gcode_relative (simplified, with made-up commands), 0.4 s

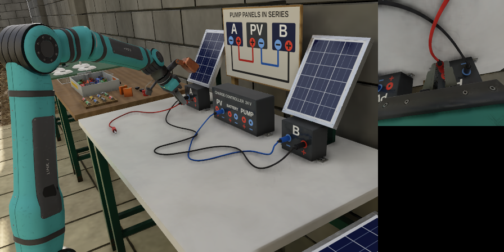R 719 387 53, 53 0 -85, 0 100 0, 15. Camera 116 -856 459, 42 84 -35, 87 -48 -10

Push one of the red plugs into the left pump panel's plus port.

G91 G1 X17.5 Y0.3 Z-0.7 A-0.1 B0.0 C0.5 S0.0
